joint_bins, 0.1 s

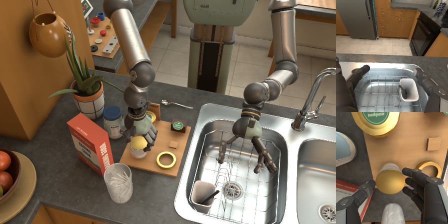R joints 102 22 -122 62 -70 22 49, 669 -242 82, 1 -1 -100, 14 99 0, 62, tips 0 -44 145, 23 29 146, 0 35 147, -23 29 146. L joints 35 13 -25 93 -16 -59 127, 782 99 176, 86 -17 -48, -19 -98 0, 93, tips 0 56 145, 23 -102 129, 0 -55 147, -23 -101 130. Torso joints 805. Base. Camera 1390 -50 1062, -67 -8 -74, -13 99 0

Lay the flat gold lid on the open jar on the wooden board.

131 127 127 128 127 131 120 142 128 126 128 128 131 128 128 131 128 128 131 128 128 128 128 128 128 128 128 188 128 128 128 128 128 128 128 128 128 128 128 128 128 128 128 128
